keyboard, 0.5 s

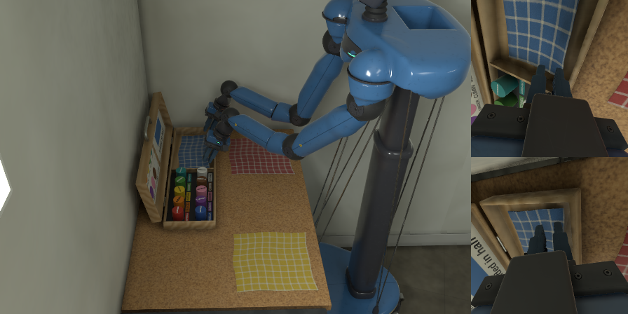R -116 1275 1901, -43 90 -2, 90 43 3, 15. L -109 1275 1683, -43 90 -1, 90 43 3, 15. Base. Camera 2154, 0 60 80, 100 -1 0

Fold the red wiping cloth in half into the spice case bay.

R> d19 r43 l5 z29 L> d20 r43 l5 z29
